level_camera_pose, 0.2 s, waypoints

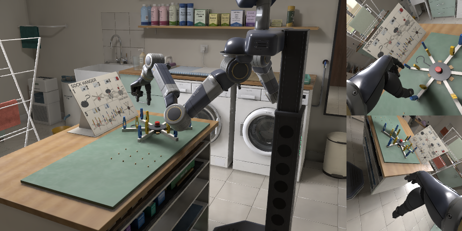R 343 431 1925, 0 100 0, -94 0 -33, 96, tips 15 -12 123, 21 106 124, 4 106 125, -13 107 122, -28 104 102. L -150 404 1542, -1 100 1, 68 1 -73, 47, tips 15 -4 124, 15 -89 126, 6 -43 74, -10 -40 66, -22 -40 59. Base. Camera 603, 0 30 95, 100 1 0
R586608731500600500406500467096t500500500i500500500m500500500r500500500l500500500 L462601636499600501568501427047t500500500i500500500m500500500r500500500l500500500 B500500500

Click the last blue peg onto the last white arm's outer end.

L464602621500600500572500430047m500500499l501501501
